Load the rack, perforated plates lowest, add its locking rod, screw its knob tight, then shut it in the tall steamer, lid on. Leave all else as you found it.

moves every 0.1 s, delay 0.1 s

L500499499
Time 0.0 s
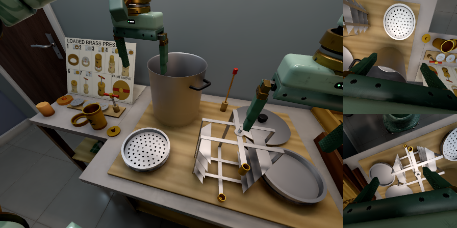C543 R545550289500600501407500538110e605503247 L477543344500600500408500538110e414508317

R500497499 L500497499
R499491498e499493498 L499491499e500487495
R499484498e498485496 L499483498e500476491
R499478497501500500500e496478494 L499476497501500500500e501470490
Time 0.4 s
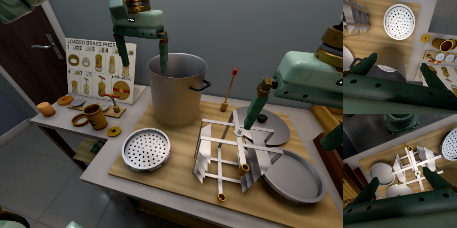C543 R546549290500600501407500538110e605504247 L477543345500600500408500538110e414508316

R500474498e495476493 L499474498e502470490
R500473500e495476494 L500474499e503472491
R500476500e495477495 L500476500e503475493
R500479500e496478495 L500479500e502476494
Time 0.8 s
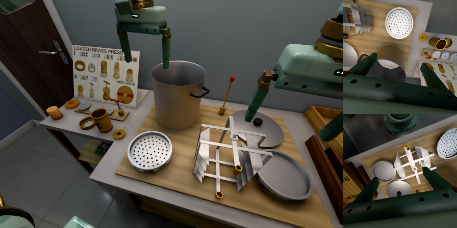C543 R547548294500600501407499538110e604503248 L479541349500600500408500538110e417504316

R500478499e496477495 L500478500e502476494
R500478499e496478496 L500478499e502477494
R500479500e496478496 L500479500e502477494
R500480500e496479496 L500480500e502478495
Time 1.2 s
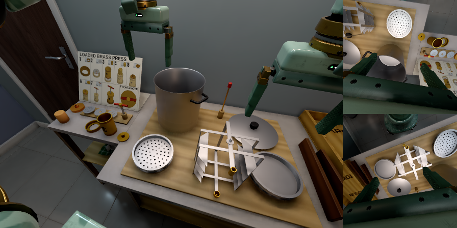C543 R549548298500600501407499538110e604503250 L481541353500600500408500538110e419503318

R500480500e496479496 L500480501e503478496
R500483500e497481497 L500483500e502481497
R500488501500500500500e498484499 L500488500e501484498
R500494501 L501495501e501491499
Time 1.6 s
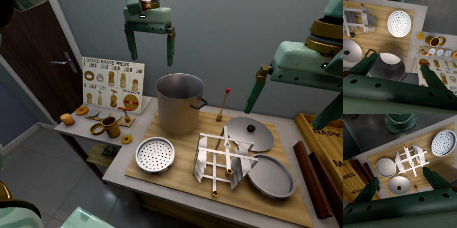C543 R550549301500600501407499538110e604503251 L482543356500600500408500538110e422503319

hold
R501500500 L500500500
hold
hold
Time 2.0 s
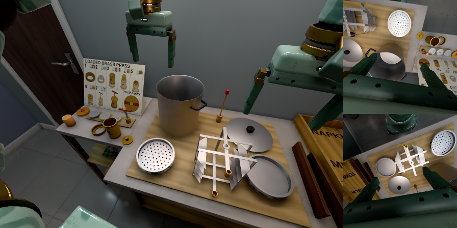C543 R550551302500600501407499538110e604503252 L482544357500600500408500538110e422503319

hold
B494499500
B482497500
R499498497500500500500 L499498497500500500500 B468494500
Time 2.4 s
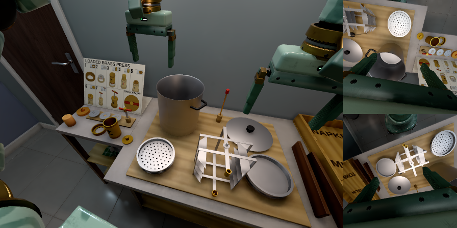C543 R550551301500600501407500538110e604503251 L482544356500600500408500538110e422502319

R498497493 B456491500
B447490500
B443489500
B444489500
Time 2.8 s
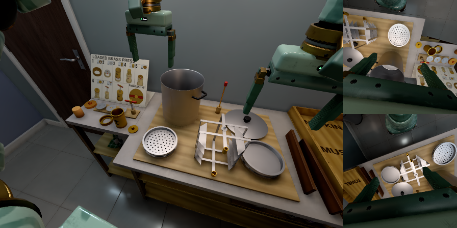C543 R550550302500600501407499538110e604503255 L482544357500600500408500538110e423503322

B448490500
B455492500
B467494500
B481496500
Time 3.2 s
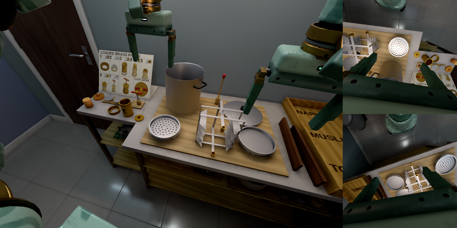C543 R550550302500600501407499538110e604503255 L482544357500600500408500538110e423503322

hold
hold
hold
hold
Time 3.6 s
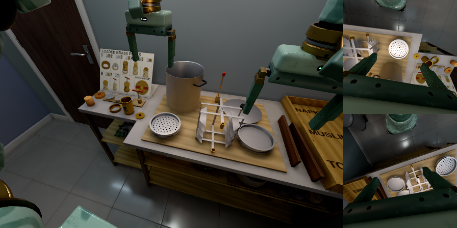C543 R550550301500600501407499538110e604503251 L482544357500600500408500538110e422503318

hold
hold
hold
hold
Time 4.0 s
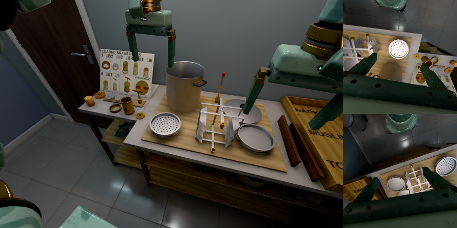C543 R550550302500600501407499538110e604503252 L482544357500600500408500538110e422503319

hold
hold
R502503500501502502460 L500499499500523500460
R505507501501505505460 L500500500500546500460
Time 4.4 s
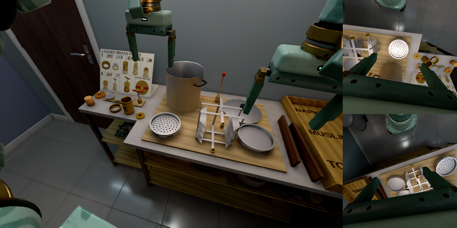C543 R550550302500600501408499538110e604503252 L482544357500600500409500542104e422503319

R508511502502509509460 L500500500500554500460
R510514503502511512462 L500500499500554500466
R512515503503512513500 L501499499500555500500
R512515502503512513500 L501500500501550501500
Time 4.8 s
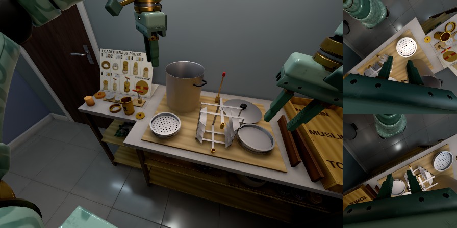C543 R554556303485599505415485550036e611510248 L482544357501600500469500595036e422509322

R512516503503512514500 L500505500503533501500
R512516503503513514500 L500509499506515501500
R512515504503513513500 L502515500510509500500
R512515503503512513500 L503519500514509500500
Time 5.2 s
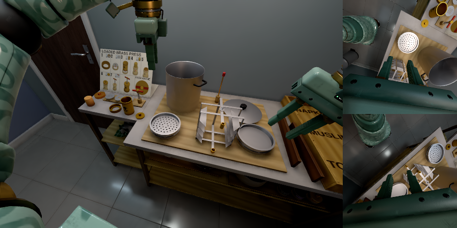C543 R560563304467593514431466564036e620522240 L483547357500600507511493599036e421515324

R512515504503512513500 L503522500515510501500
R513515504503513513500 L503522500516511501500e490526504
R513514504503512513500 L504522501516511500500
R513514504503512514500 L504522501515511500500
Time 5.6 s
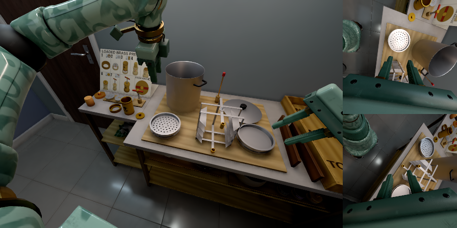C543 R565569307453584526453451573036e626533231 L484556357502595530527471592036e416525326

R513514504503513514500 L504521500515510501500
R513514504503513513500 L504521500516510501500
R513514504503512513500 L504522500516511500500
R514514505503512513500 L503521500516511500500
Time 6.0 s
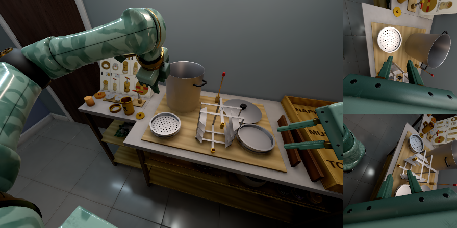C543 R571576309442572539478440577036e629541220 L486566358508586551541451577036e412536326

R514514505503513513500 L504521500516511501500
R514514504503513513500 L505520500515511501500
R515514504503512514500 L505521499516511501500
R515514505503512514500 L504521499516511500500
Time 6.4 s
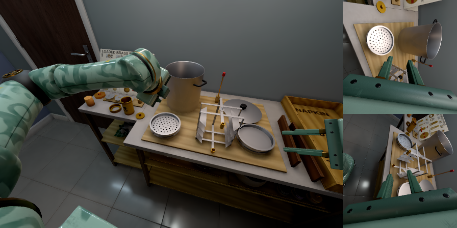C543 R578582311438558553506436576036e630547212 L488576358517572567553436556036e408547325

R515513505503513513500 L504520499516511500500
R514513504503513513500 L505519499516511501500
R515514504503512513500 L505520498516511501500
R516513505503512513500 L505519498516511500500
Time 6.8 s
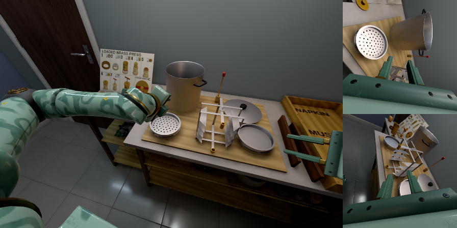C543 R584588313439542567533436570036e630552205 L490585357528555579561426530036e403558321

R515513505503513514500 L505519498516511500500
R515514505502513513500 L505519497516511500500
R514516508500512513500 L505519497516511502500
R513519511498512513500 L506520498515512504500
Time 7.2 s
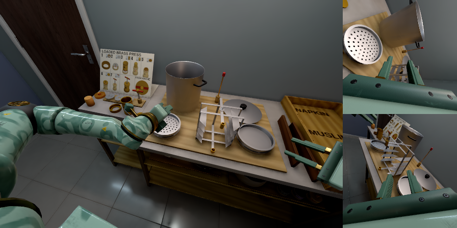C543 R592595315446528579558444559036e628558202 L493594356542536583564423501036e399564316

R508523516493510512500 L506519500513513506500
R502526520488508510500 L506519501511513509500
R496526522485505508500 L505517502508512511500
R493526523483502506500 L505516503506511513500
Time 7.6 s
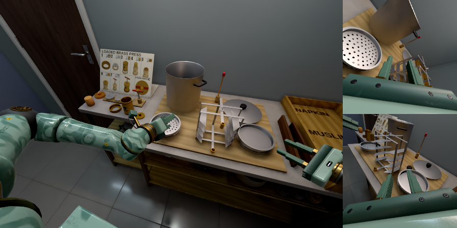C543 R594605323452530583574463556036e627565207 L495603356554526580570433475036e397567313

R492524523482501505500e499485543 L505514504505511515500
R492523522481501504500 L505513505504510516500
R492523521481500504500 L504514505503510516500
R492522520483500504500 L504514504503510516500e507487509
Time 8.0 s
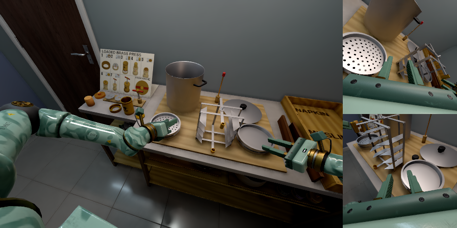C543 R590616333450547572577485563036e626560225 L498610358559534573578452459036e398564315

R493517516487500502500 L504513504504510516500
R495511511491500501500 L504513504504510516500
R498505504495500501500 L504514504503510516500
L504514504503510516500
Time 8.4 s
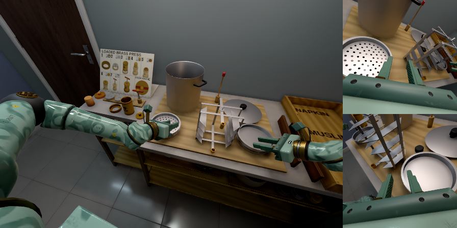C543 R588623340447557563577500564036e621558240 L499616360560544566579474445036e401560319

L503514504503510516500
L503513504503509515500
L502510504503507512500
L501507502502505508500
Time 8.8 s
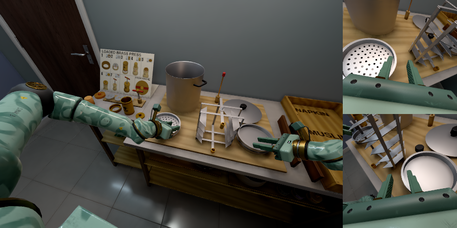C543 R588623340447557563577500564036e621558240 L501622363558555560574495433036e407555323

L501503500501503504500
hold
hold
hold
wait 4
